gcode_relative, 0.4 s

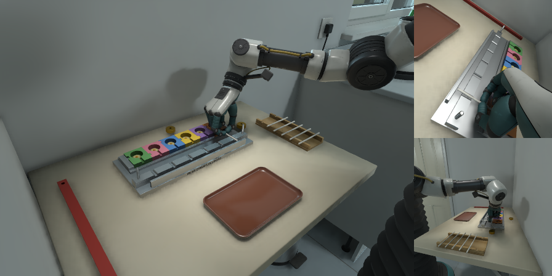R 517 -339 21, -11 11 -99, 68 73 1, 0, tips 18 38 107, 19 52 108, 6 45 65, -10 42 57, -22 41 52. Base. Camera 508 326 425, 8 -84 -53, -99 -10 2

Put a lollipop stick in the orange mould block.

G91 G1 X0.2 Y0.1 Z-2.3
M100 (thumb) -0.2 -4.7 1.4
M100 (index) -0.9 5.6 3.6
